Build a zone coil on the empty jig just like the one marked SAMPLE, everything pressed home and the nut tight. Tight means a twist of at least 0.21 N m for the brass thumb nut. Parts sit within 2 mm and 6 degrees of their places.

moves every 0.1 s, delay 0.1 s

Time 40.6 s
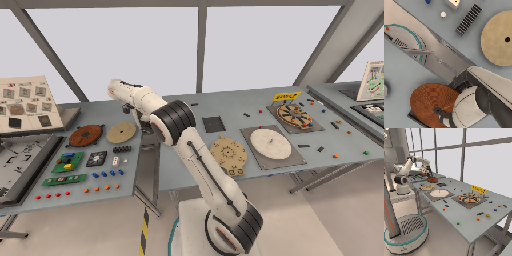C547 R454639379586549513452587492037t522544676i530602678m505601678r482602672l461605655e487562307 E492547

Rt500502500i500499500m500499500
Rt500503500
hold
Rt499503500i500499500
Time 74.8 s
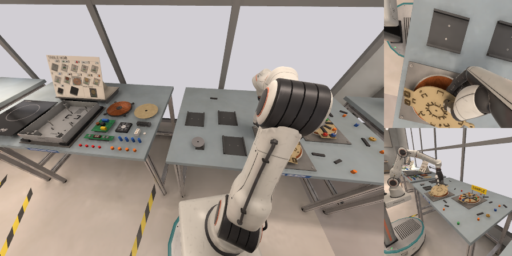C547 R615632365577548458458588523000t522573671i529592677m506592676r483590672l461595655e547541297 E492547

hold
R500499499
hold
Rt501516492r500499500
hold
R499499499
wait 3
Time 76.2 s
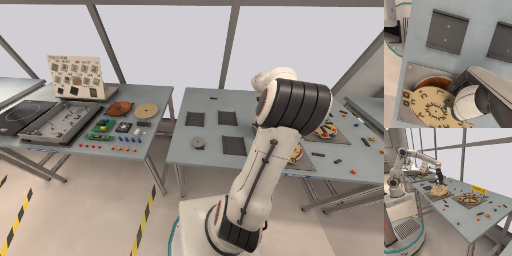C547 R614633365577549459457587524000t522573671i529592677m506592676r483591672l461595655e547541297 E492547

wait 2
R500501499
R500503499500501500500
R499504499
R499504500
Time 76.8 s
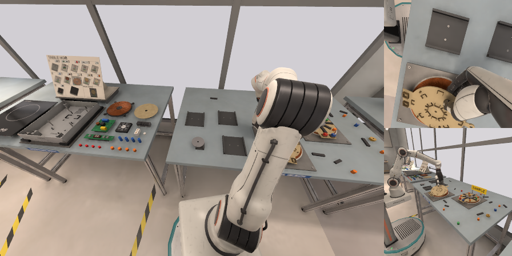C547 R614634365577549458457587524000t523573671i529592677m506592676r483591672l461595655e548541297 E492547

R499505500
R499506499
R499506499
R499505499
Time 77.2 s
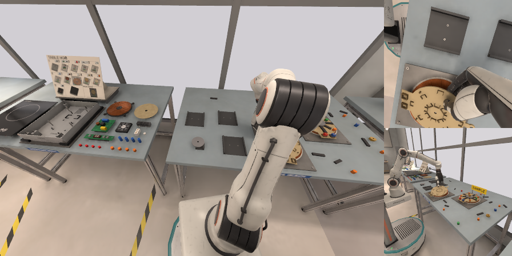C547 R614636365577549458458587524000t523573671i529593677m506592676r483591672l461595655e548541298 E492547

R500503499t501515493i500485495r500497499
hold
hold
hold
R500499499501500502500t500507497i500492498m500497499r500499500
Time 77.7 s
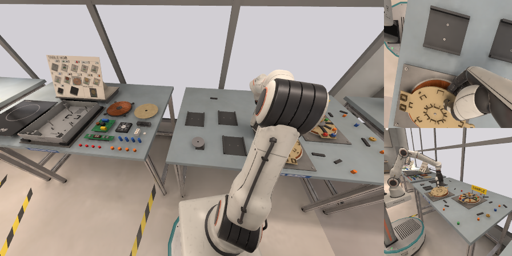C547 R614638365577549458458587524000t523573671i529593677m506592677r483591672l461595655e548542299 E492547

R500500499501500503500t500499500i500499500m500499500r500499500
R500501499502500504500i500501500m500501500r500501500l500501500
R499501500503500505500t500499500i500501500m500502500r500502500l500502500
R499500500503500505500t500498500i500502500m500503500r500503500l500503500
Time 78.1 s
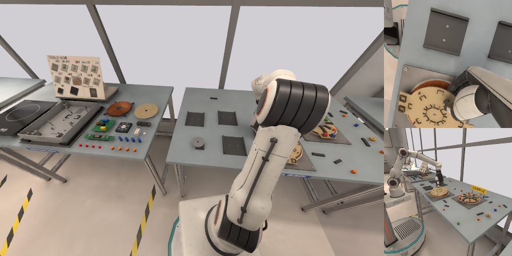C547 R614639365575552459454585525000t523572671i529594677m505592677r483592672l461595655e548541298 E492547

R499500500503500505500t500497500i500502500m500503500r500503500l500504500
R499501500503500505500t499484503i500506500m500505500r500504500
R499501499504501505500t499476504i500507500m500505500r500504500l500501500
R499502499504501506500t499478504i500507501m500504501l500498500
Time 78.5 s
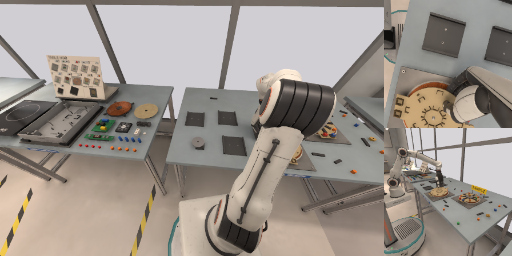C547 R613640366570560462447580529016t522561673i530600677m505598677r483597673l462599655e550541296 E492547

R499503499504500507500t500486502i500501501m500501501l499497500
R499503500504500507500t500493501i500497500
R499502500504500506500t500496501i500496500
R498502500503500505500
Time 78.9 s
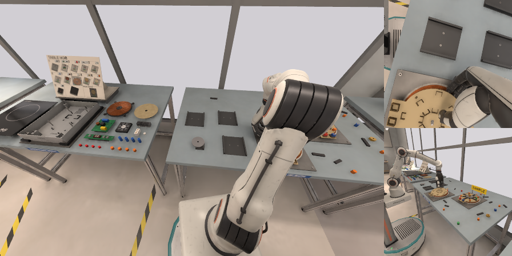C547 R612642366563569465440572534036t521542676i529601678m505598677r482599673l461597655e551541295 E492547

R498501500503500504500i500498500
R498501500502500504500m501503501
Rr500498500
R499500500500500501500r500497500
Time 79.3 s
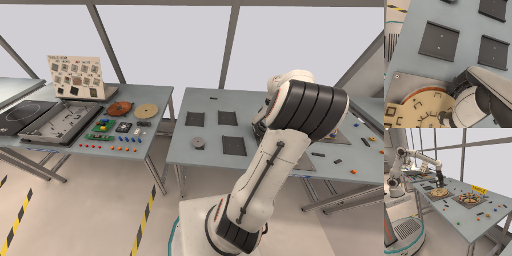C547 R611642367559574468435567536036t521541677i529599678m506598677r483599673l461596655e552540294 E492547

R499500499i501500500m500504501r500496500
Rr500496500
Rm499505501
R499500499500500500500i500501500
hold
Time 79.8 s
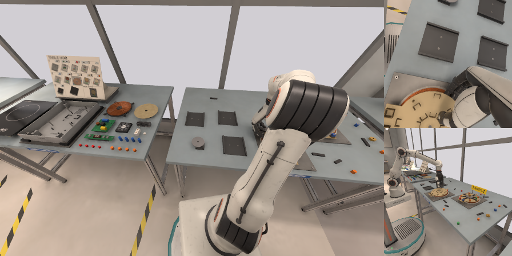C547 R611642367559575468435567536037t521541677i530599678m506599677r482594673l461596655e552540294 E492547

Rm500505502
R499501500501500501500m500505502
R498501501501500502500r500498500
R497501501501500503500i499501500m500506502
R494501502501500503500r499500500
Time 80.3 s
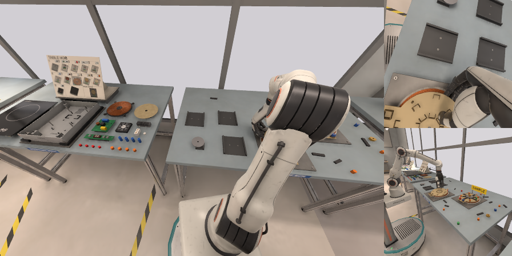C547 R611643368557576469433565537036t521541677i530599678m506598678r483593673l461596655e552540294 E492547

R491501504501500502500m500507501r500501500
R491498504502500503500
R493494503503500506500m500502500
R496488502505500508500i500499500m500495499
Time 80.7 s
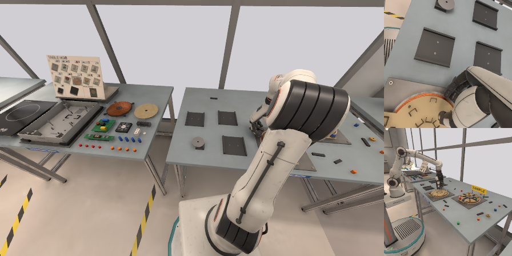C547 R607642370552581472429559539040t521541677i529599678m506605679r482593673l461596655e552540294 E492547

R498485501506500509500i501497500m500492499
R499489500504500507500i501496500m500492499
R500495499i500496500m500494500
Ri500496500m500496500
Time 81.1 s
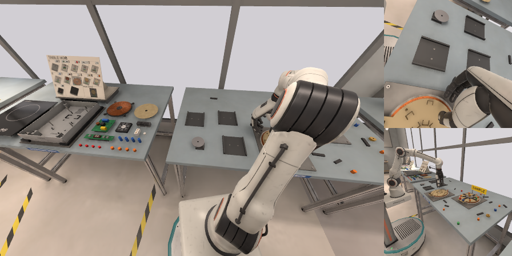C547 R606638370544587477424550541033t521541677i530595678m506595678r482593673l461596655e553540292 E492547

R500499499500501500500
hold
Rm500499500
R499500499t500497500i499505501m500497499
Rt500483503i498520504m500484488r500490494l501496499
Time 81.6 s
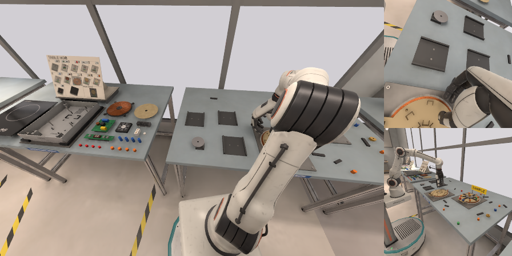C547 R606638370544587476424550542031t521541677i530593678m506593678r482593673l461596655e553540292 E492547

Rt500465502i495539502m502470462r502472473l506477489
Rt501459500i493540498m502476447r503463443l510460463
Rt500463495i494532494m502487452r502479441l508466440
Rt500478496m501499470r500495456l502486450
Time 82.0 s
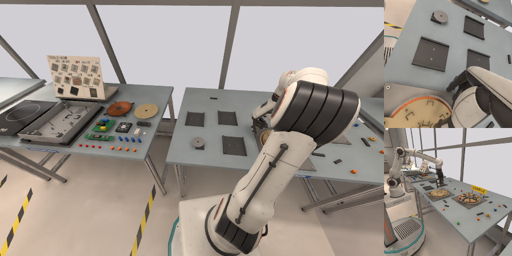C547 R606638370544587476424550542078t522500679i523637679m508562628r485556625l469560627e553540292 E492547

Ri499507498m501500486r501501484l500500476
Rm500501494l500503492
Rt500499500r501500497l500502495
Rm500500499r500500497l500501496
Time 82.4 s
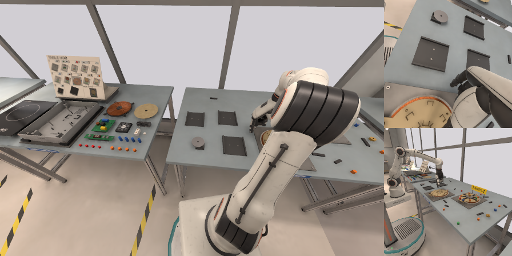C547 R606638370544587476424550542099t521485675i522648676m509562606r486556598l470555588e553540292 E492547

R498498503500501500500t500510501i500488502r500501496
R495495509500503501500t500514502i500482502
R491493516501505502500t500514501i500485501
R487492524502508503500i499489500
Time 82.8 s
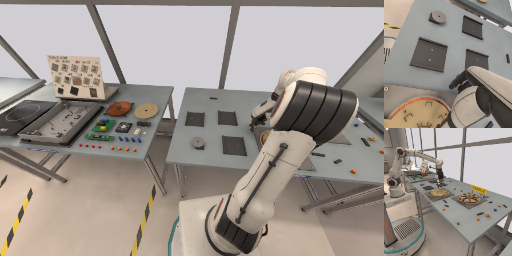C547 R604637373542587475425549544081t521495676i522633678m509562606r486557594l470556585e553541294 E492547

R484492529503509503500i499489500
R484493530503509503500i500489500
R484494530503510503500t500502498i501489500
R484495530504510503500t500508500i500489492
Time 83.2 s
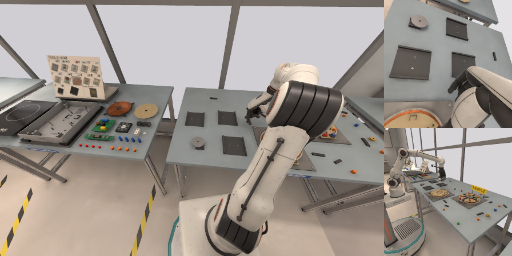C547 R597634385534590473430544556068t521501677i521619678m509562606r486557594l470556585e554544300 E492547

R484495531504510503500t500512500i500488485
R484496530504510503500t500512500i502489480
R484498530504509503500t500511500i502490487
R484499530505509503500t500510496i502490494
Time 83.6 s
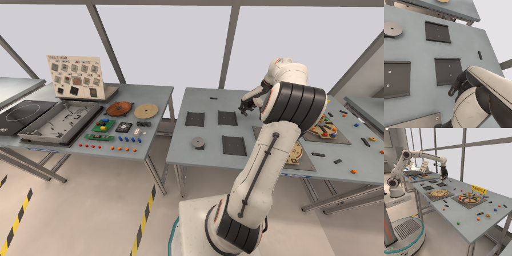C547 R590633399526592472437538568046t521514677i523601659m509562606r486557594l470556585e555548306 E492547

R484499530505510503500t500510489i501491499
R483499530505510502500t501512481i500495500
R484500530505510502500t501510482i500497500
R484501530505510502500t502510490
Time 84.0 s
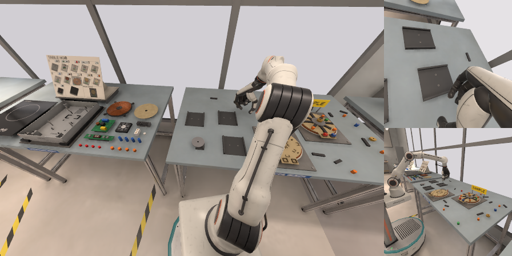C547 R582633413518595473447532578025t523530661i524592657m509561605r486557594l470556585e554552312 E492547

R484502529506510502500t501509497
R484503529506510502500t501507499i500499500
R483503529505509501500t500498501
R484504529505509501500t500499498i501494498m500500498r500500499l501500498
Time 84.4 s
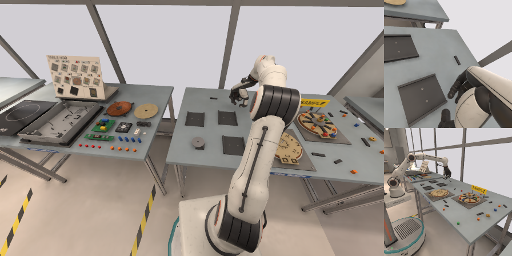C547 R575634426511597477459526587015t524540655i524591657m509561605r486557594l470556585e553556318 E492547

R483505530506510501500t500501500i500499500m500501500r499500500l501500500
R484505529506510501500t500505499i500498499l500500499
R483505529506510501500t501504501i500502501m500500501r500500501l500500501
R484506529506510501500
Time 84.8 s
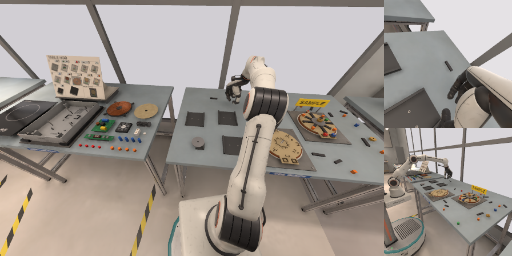C547 R567637439506598481471520594013t524541654i525589656m509562605r486557593l470556584e550560323 E492547

R484506529506510500500
R484506530506510500500
R483507529506509500500
R484508529506509500500
